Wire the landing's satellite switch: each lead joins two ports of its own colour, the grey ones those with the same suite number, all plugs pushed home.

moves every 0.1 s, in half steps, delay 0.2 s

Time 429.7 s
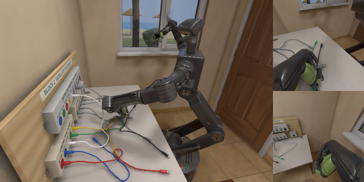C526 R546539580476582448409500542009t517529606i517564608m506543574r490540566l478539560e623552631 L490632430550586507513500401010t518471607i517435608m507457574r490460566l479461559e532563382

L523524510
L519522509
L511522506500500502500
L506520503
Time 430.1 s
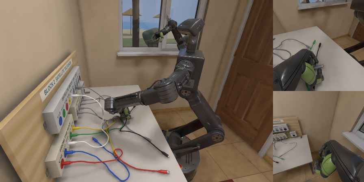C526 R546539580476582448409500542009t517529606i517564608m506543574r490540566l478539560e623552631 L493637432550586506512500401010t518471607i517435608m507457574r490460566l479461559e533564382

L502520500
L500518500e497510506
L500512500
hold
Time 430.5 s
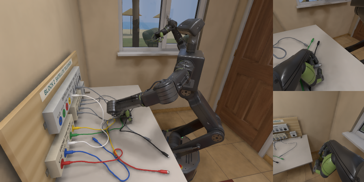C526 R546539580476582448409500542009t517529606i517564608m506543574r490540566l478539560e623552631 L494641433549587506512501401009t518471607i517435608m507457573r490460566l479461559e532566382

Lt500496500i501505500
hold
Li501505500
Lt500498500i499500500
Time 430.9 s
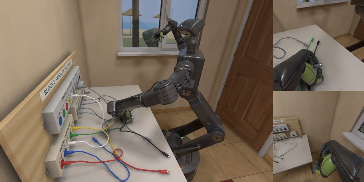C526 R546539580476582448409500542009t517529606i517564608m506543574r490540566l478539560e623552631 L495642433548587506512501401007t518469607i518437608m507457572r490460566l479461559e532566382

Lt500498500
Lt500502500i500501500
Lt500498498i501506498m500500501r500500499l499500500
Lt501492494i502512494m500500499r500500497l500500498
